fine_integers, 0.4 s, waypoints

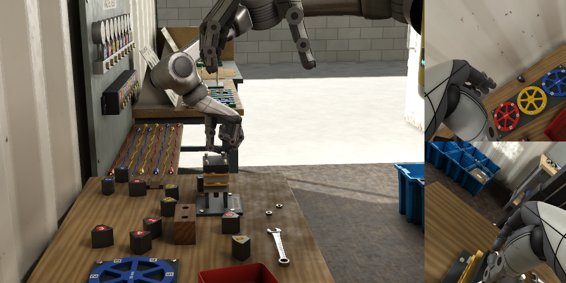R 529 -254 977, 0 -1 -100, -100 -6 0, 0, tips 18 40 122, 19 63 123, 7 49 68, -11 47 61. L 499 342 1266, 0 0 -100, -100 0 0, 104, tips 9 10 133, 25 -112 135, 6 -113 135, -11 -113 131. Base. Camera 570 1071 1349, -1 -97 -25, -100 2 -2
52923,-25390,97660,22897,-21459,119,0,1792,3998,12219,1904,6304,12331,696,4884,6800,-1090,4694,6063,49911,34167,126571,22225,-22192,-22,10370,877,991,13309,2490,-11246,13485,649,-11256,13531,-1137,-11315,13132,0,0,0

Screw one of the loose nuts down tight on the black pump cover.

52812,-25332,97387,10483,-29634,-2,0,1789,5058,11877,2027,5529,12010,696,4886,6792,-1088,4698,6056,49887,34177,126577,22229,-22193,-32,10370,877,991,13309,2492,-11246,13485,649,-11256,13531,-1138,-11315,13132,-2,20,4
